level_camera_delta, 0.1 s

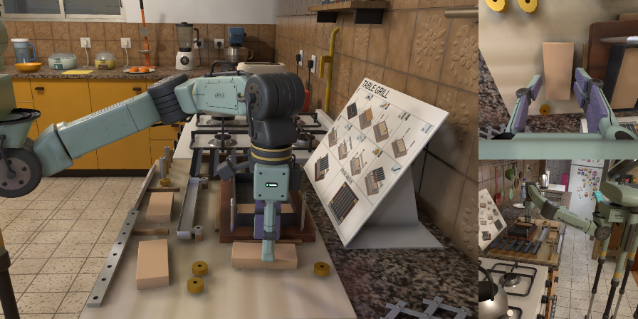R 52 352 578, 0 100 0, 4 0 100, 57. Base. Camera 401, 0 34 94, 100 -1 0

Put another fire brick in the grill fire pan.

R500515499 B500500500
